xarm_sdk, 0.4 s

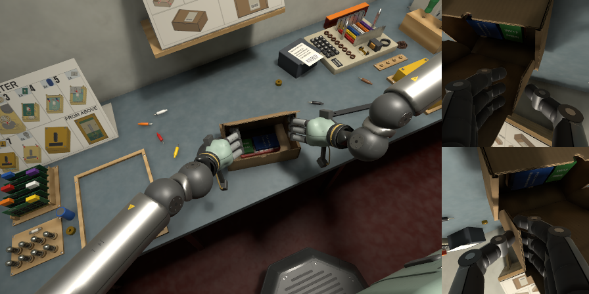R 529 -68 133, 80 18 -57, -1 96 29, 0, tips 0 -9 144, 23 7 146, 0 7 147, -23 7 147. L 559 141 149, 63 -52 -58, 44 85 -28, 26, tips 0 23 145, 23 -21 146, 0 -21 147, -23 -21 147. Base. Camera 179 243 763, 51 -11 -85, -38 -92 -11
right.set_servo_cartesian([529.5, -67.9, 133.0, 153.3, 50.2, 159.7])
right.set_gripper_position(0)
right.move_thumb(0.0, -8.5, 143.9)
right.move_index(23.0, 6.9, 146.0)
right.move_middle(0.0, 6.7, 146.7)
right.move_ring(-23.0, 7.3, 146.9)
left.set_servo_cartesian([558.7, 140.7, 149.1, -154.1, 49.8, 172.9])
left.set_gripper_position(176)
left.move_thumb(0.0, 22.6, 145.2)
left.move_index(23.0, -21.2, 146.3)
left.move_middle(0.0, -21.2, 146.8)
left.move_ring(-23.0, -21.1, 146.5)
base.move(0.0, 0.0, 0.0)

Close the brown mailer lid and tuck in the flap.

right.set_servo_cartesian([529.9, -68.5, 131.4, 153.7, 50.1, 160.2])
right.move_thumb(0.0, 2.5, 139.9)
right.move_index(23.0, 1.6, 143.6)
right.move_middle(0.0, -6.3, 140.7)
right.move_ring(-23.0, -5.6, 140.9)
left.set_servo_cartesian([530.8, 143.8, 190.6, -143.1, 38.8, 185.6])
left.set_gripper_position(214)
left.move_thumb(0.0, 25.4, 145.2)
left.move_index(23.0, -23.9, 146.3)
left.move_middle(0.0, -23.9, 146.8)
left.move_ring(-23.0, -23.8, 146.5)
